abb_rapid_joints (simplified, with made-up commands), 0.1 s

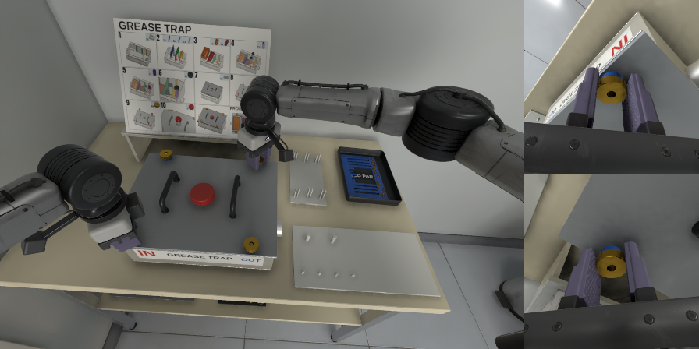R joints 85 -8 -95 58 88 -84 -149, 563 134 177, 0 0 -100, -58 81 0, 27. L joints 65 82 -75 122 82 -83 149, 384 419 178, 0 0 -100, 94 33 0, 28. Torso joints 382. Base. Camera 128 222 615, 65 -15 -75, -17 -98 6
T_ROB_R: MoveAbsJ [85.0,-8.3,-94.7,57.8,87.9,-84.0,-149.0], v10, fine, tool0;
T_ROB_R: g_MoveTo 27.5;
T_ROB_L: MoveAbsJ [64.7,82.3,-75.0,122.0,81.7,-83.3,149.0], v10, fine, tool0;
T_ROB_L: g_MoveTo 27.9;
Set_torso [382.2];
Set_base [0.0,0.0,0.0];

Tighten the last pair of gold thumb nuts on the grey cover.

T_ROB_R: MoveAbsJ [85.1,-8.3,-94.7,57.8,87.9,-84.1,-120.3], v10, fine, tool0;
T_ROB_R: g_MoveTo 0.0;
T_ROB_L: MoveAbsJ [64.4,82.2,-74.6,122.2,81.7,-83.4,120.2], v20, fine, tool0;
T_ROB_L: g_MoveTo 0.0;
Set_torso [381.4];
